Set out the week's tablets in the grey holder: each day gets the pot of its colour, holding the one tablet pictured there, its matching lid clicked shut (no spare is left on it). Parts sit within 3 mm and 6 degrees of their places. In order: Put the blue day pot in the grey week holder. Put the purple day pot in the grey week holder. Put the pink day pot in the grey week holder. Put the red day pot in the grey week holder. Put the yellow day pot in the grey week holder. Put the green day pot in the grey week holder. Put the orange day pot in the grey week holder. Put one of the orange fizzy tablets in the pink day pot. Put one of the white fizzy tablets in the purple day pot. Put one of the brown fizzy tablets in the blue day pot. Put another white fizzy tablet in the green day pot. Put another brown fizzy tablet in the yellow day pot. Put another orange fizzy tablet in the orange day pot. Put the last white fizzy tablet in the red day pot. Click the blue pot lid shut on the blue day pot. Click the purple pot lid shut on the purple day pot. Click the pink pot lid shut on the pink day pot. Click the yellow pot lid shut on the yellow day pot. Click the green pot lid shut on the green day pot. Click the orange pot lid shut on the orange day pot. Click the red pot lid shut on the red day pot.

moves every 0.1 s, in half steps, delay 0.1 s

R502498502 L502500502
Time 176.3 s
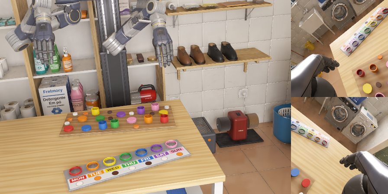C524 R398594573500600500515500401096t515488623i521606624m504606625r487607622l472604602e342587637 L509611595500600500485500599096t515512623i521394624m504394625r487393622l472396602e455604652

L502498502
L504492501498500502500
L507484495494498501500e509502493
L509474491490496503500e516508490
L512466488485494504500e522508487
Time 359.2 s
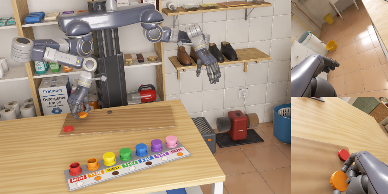C524 R418667580500600500449500414022t516520607i517572608m506544568r490540561l479540555e359590599 L564647625500600500453500588096t515512623i521394624m504394625r487393622l472396602e574626718

R524480414500476500500i501493498m500500497r500501497l500501498e496500504
R527490404500474500500e494528495
R525496402500474500500e505524488
R525498400498474500500m500501498r500501498l500501498e518510481
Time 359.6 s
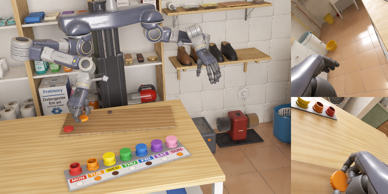C524 R423663561500600501465501406022t516520607i517572608m506544564r490541558l478541553e358590601 L564647625500600500453500588096t515512623i521394624m504394625r487393622l472396602e574626718

R527498400498474500500e520508478
R529500400498474498500e522512476
R529502400498474498500r500502499e529516472
R527502400498474500500e531520471
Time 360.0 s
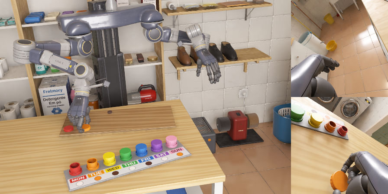C524 R429663538500600501484501401023t516520607i517572608m506545563r490542556l478542551e362592596 L564647625500600500453500588096t515512623i521394624m504394625r487393622l472396602e574625718

R527500402498474500500e539516467
R529500402498476500500
R529500400498476500500
R527500402500474498500
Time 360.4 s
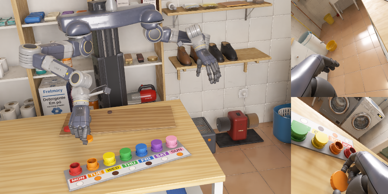C524 R435663516500600500503500400023t516520607i517572608m506545563r490543556l478542551e370595589 L564647625500600500453500588096t515512623i521394624m504394625r487393622l472396602e574626718

R526500406500474498500e559528467
R523502420498478500500
R520502434498480500500
R514510451498482500500
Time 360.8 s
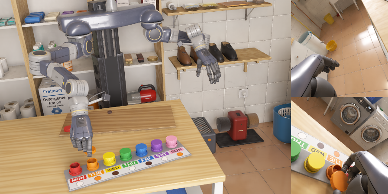C524 R441663497500600501521501402023t516520607i517572608m506545563r490543556l478542551e382601582 L564647625500600500453500588096t515512623i521394624m504394625r487393622l472396602e574626718

R509514469498486500500
R503510486498492500500
hold
hold
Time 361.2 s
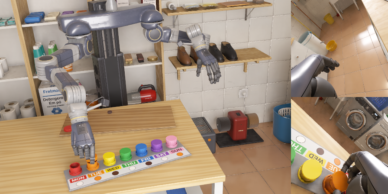C524 R442665490500600500529500404023t516520607i517572608m506545563r490543556l478542551e389606580 L564647625500600500453500588096t515512623i521394624m504394625r487393622l472396602e574626718

hold
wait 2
R502498502
R502496504
hold
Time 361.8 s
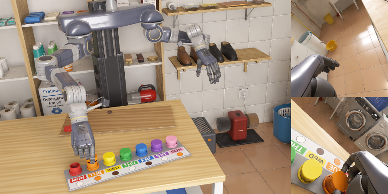C524 R442665490500600500529500404023t516520607i517572608m506545563r490543556l478542551e389607580 L564647625500600500453500588096t515512623i521394624m504394625r487393622l472396602e574626718

hold
hold
R498506502t500503500i500496499
R496514502t499500500i500499500
R498516504t500498500i500501500
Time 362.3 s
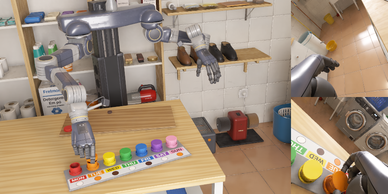C524 R442666490500600500529500404023t516520607i517572608m506545563r490543556l478542551e389607580 L564647625500600500453500588096t515512623i521394624m504394625r487393622l472396602e574626718

R498512504t499497500i500503500
R500504504t499496500i500504500
R500494502t500497500i500504500
R500482500m500499503r500499502l500499501
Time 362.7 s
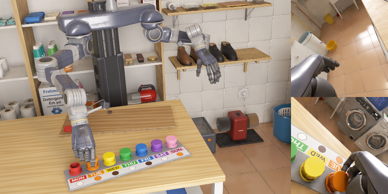C524 R442668491500600500529500404028t515517607i516575608m506545563r490543556l478542551e389608580 L564647625500600500453500588096t515512623i521394624m504394625r487393622l472396602e574626718

R500476496m500499506r500496504l501497503
R508482475m500500506r500499505l500499504
R514492457m500500506r500499503l501499503
R513510467m500500506r500501505l501500505
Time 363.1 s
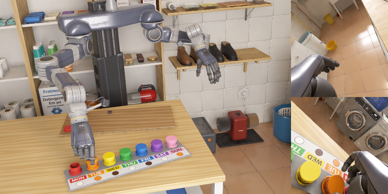C524 R443664488500600500529500404030t516516607i516578608m506544568r490541559l478540553e392607579 L564647625500600500453500588096t515512623i521394624m504394625r487393622l472396602e574626718

R505522486
R498530498l500500504
R496536504r500500502e510514497
R498538502t501500500r500499501
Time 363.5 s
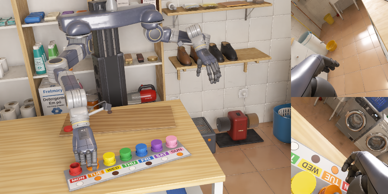C524 R445666483500600500529500404029t515516607i516578608m506544574r490542564l479539558e400610577 L564647625500600500453500588096t515512623i521394624m504394625r487393622l472396602e574626718

R496530500
R496500498t502498501r500499501
R496470498t502497501
R498466498
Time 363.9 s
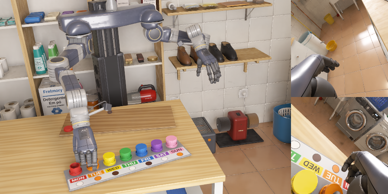C524 R445667484500600501529501404028t516517606i516578608m506544574r490541565l478539560e401609577 L565647625500600500453500588096t515512623i521394624m504394625r487393622l472396602e574626718

R497476506
Rt499500500
Rt499501500
R498500504t499497504i499505506
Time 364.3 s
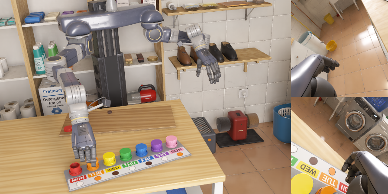C524 R445662483500600500529500404030t517515607i516578608m506544574r490540566l478539560e399607577 L564647625500600500453500588096t515512623i521394624m504394625r487393622l472396602e574626718

R490500517500502500500t499494509i499507510
R481498534500504500500
R471496556500506500500e428480518
R461498575500506500500t500498502e415474527
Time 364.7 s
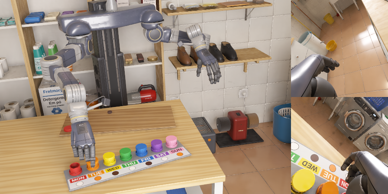C524 R443662486500600500528500404039t515510615i515585617m506544574r490540566l478539560e393606579 L564647625500600500453500588096t515512623i521394624m504394625r487393622l472396602e574626718

R454500590500508500500t500499501e406474540
R451500598502510500500e412474546
R451500602502510500500e417474553
R451500602502508500500e425476556
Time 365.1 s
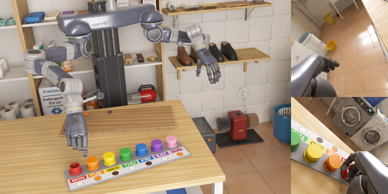C524 R433662504500600499522499402041t515509617i515585618m506544574r490540566l478539560e373600587 L564647625500600500453500588096t515512623i521394624m504394625r487393622l472396602e574626718

R451498602502508500500e431482558
R449498602502510500500e436480563
R449498602502510500500e440484567
R449500602502510500500e443488571
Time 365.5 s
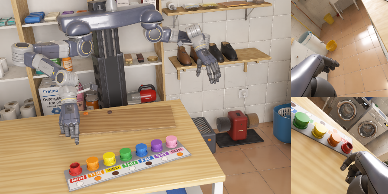C524 R423662526500600499515499401041t515509617i515585618m506544574r490540566l478539560e357595600 L564647625500600500453500588096t515512623i521394624m504394625r487393622l472396602e574626718

R451498600500510500500e449486576
R451500600502510500500e455486580
R454502590502508500500e463492577
R461506577500506500500e470496572
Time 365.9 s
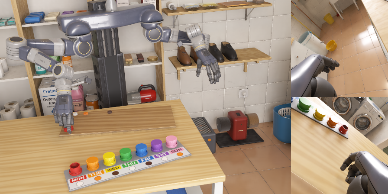C524 R412662548500600500507500400041t515509617i515585618m506544574r490540566l478539560e345592618 L564647625500600500453500588096t515512623i521394624m504394625r487393622l472396602e574626718

R473516554500506500500
R483524533502504500500
R493518515
hold
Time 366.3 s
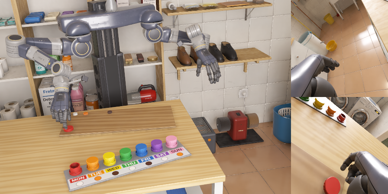C524 R406666561500600500503500400041t515508617i515585618m506544574r490540566l478539560e340593629 L564647625500600500453500588096t515512623i521394624m504394625r487393622l472396602e574626718

hold
hold
R498524502t500503496i500496494
R498548500t501512490i501488490
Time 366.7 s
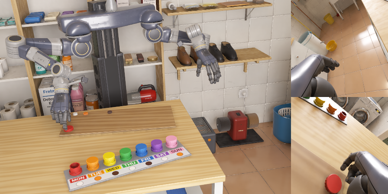C524 R405667561500600500503500400040t515509617i515585618m506544574r490540566l478539560e340594630 L564647625500600500453500588096t515512623i521394624m504394625r487393622l472396602e574626718

R498540500i501489491
R498518500t501509494i501491496
Rt501503499i501496499
Rt500499500i501494499r500500499l500500499
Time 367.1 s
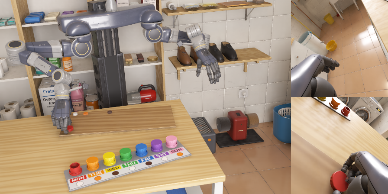C524 R405674561500600500503500400024t516519607i516573608m506544574r490540566l478539560e340600629 L564647625500600500453500588096t515512623i521394624m504394625r487393622l472396602e574626718

R500498502t500502500i501492498m500500497r500500497l500500497
R500492502t500504499i501492497l501500497
R500478500i501494498m500500497r500500497e502478498
R503464494t500507497i501493498m500500497r500500497l501501498e505468494
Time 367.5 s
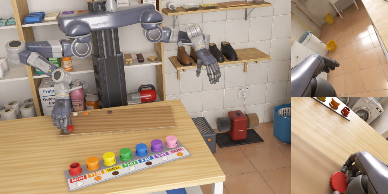C524 R405673561500600500503500400023t516518608i517570607m506544571r490540563l479539557e340600629 L564647625500600500453500588096t515512623i521394624m504394625r487393622l472396602e574626718

R508456473500498500500m500500497l501500498e512464477
R515458447500494500500t500505498i501492498m500500497r500500497l500500498e520470460
R525470422500494500500m500500497r500500497l500500498e528484438
R530484406500494500500e537496425
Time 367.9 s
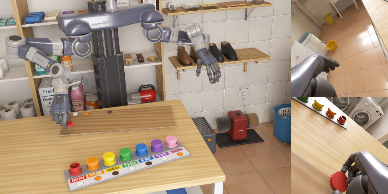C524 R407664552500600500506500400023t517519607i517571608m506544568r491540560l479540554e342593624 L564647625500600500453500588096t515512623i521394624m504394625r487393622l472396602e574626718

R531492398498492500500m500500497r499501498l500501498e541508423
R529496398498492500500e545512428
R529498400498494500500e548518430
R531498400498494500500m500501498r500501499l500501499e554518433
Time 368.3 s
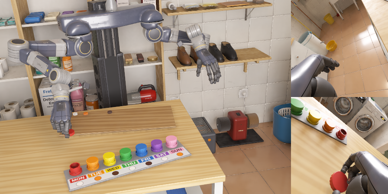C524 R414663530500600501511501401023t517519607i517571608m506544564r490541558l479541552e351593608 L564647625500600500453500588096t515512623i521394624m504394625r487393622l472396602e574625718

R531498400498494500500e560522433
R531500400498494500500e564528437
R529500400498494500500r500501499l500500499e572528438
R529500400498494500500e579526443
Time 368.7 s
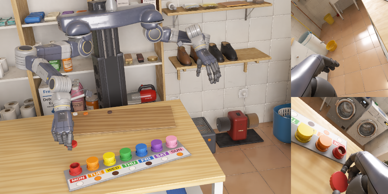C524 R422663508500600500516500401023t517519607i517571608m506545563r490542557l478542552e363598594 L564647625500600500453500588096t515512623i521394624m504394625r487393622l472396602e574625718

R526498408498494500500
R523500422498494500500
R515506443
R509514465498498502500
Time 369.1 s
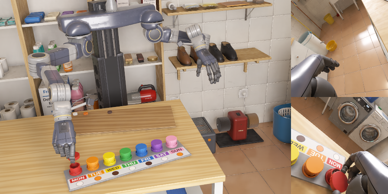C524 R428663488501600501520500402023t517519607i517571608m506545563r490542556l478542551e381604583 L564647625500600500453500588096t515512623i521394624m504394625r487393622l472396602e574626718

R501508484
hold
R498498502
hold
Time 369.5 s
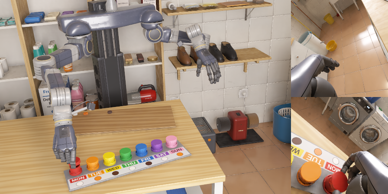C524 R428665485500600500521500402023t517519607i517571608m506545563r490542556l478542551e387606581 L564647625500600500453500588096t515512623i521394624m504394625r487393622l472396602e574626718

R500502502t499503499i501493498r500501500
R502508502t500501500i500498500r500501500
R502514500t500499500i500501500r500499500
R500514500t499498500i500502500r500499500
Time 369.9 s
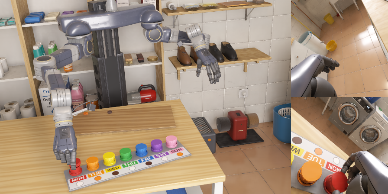C524 R428666485500600500521500402024t517519608i516572609m506545563r490543556l478542551e387607580 L564647625500600500453500588096t515512623i521394624m504394625r487393622l472396602e574626718

R498512502t499496500i500503500
R498504504t498496501i500504499
R498494502t500497501i499505499m500499505r500500503l500499504
R500480502498500500500t500500499m500498507r500499504l500499503
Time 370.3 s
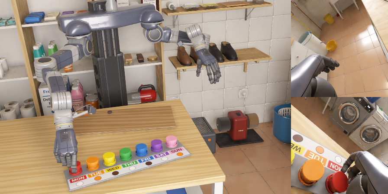C524 R428668485500600500521500402030t515515608i516576608m506545563r490542556l478541551e387608580 L564647625500600500453500588096t515512623i521394624m504394625r487393622l472396602e574626718

R502474496496500498500t501501499i500501500m500499509r500499507l501498505
R504480476492500497500m500500506l500500503
R510492457488500497500m500501504r500499504l500501503e547506486
R509508467r500500502l500500502
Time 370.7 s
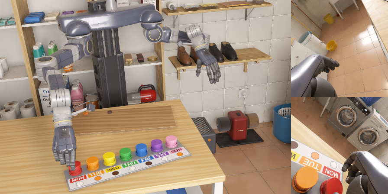C524 R429664480501600496521495402030t516516607i516578608m506543572r490541563l478540556e389608580 L564647625500600500453500588096t515512623i521394624m504394625r487393622l472396602e574626718

R505520486496500500500r500500502l500500502
R500528498m500500501l501499502
R498538502l501499502
R498538500l501499501
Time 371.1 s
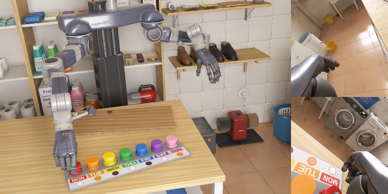C524 R430666477502600492521492402029t516516607i516578608m506544574r490541566l478540559e395609578 L564646626500600500453500588096t515512623i521394624m504394625r487393622l472396602e574626718

R498532500
R498502498
R498472498
R498468500
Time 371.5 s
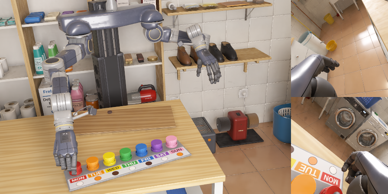C524 R431666477501600494521494402029t516516607i516578608m506544574r490541566l479539559e396610578 L565647625500600500453500588096t515512623i521394624m504394625r487393622l472396602e574626718

R495476506
hold
R500494504
R502496502
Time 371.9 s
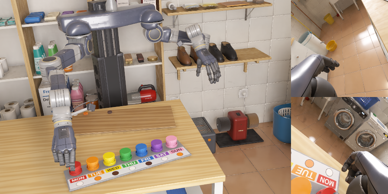C524 R430662477502600493521493402030t516516607i516578608m506544574r490541566l479539559e394608579 L564647625500600500453500588096t515512623i521394624m504394625r487393622l472396602e574626718

R499486510
R496470524500502500500
R492458545500504500500e446462515 Le500502498
R490456565500504500500e434450524
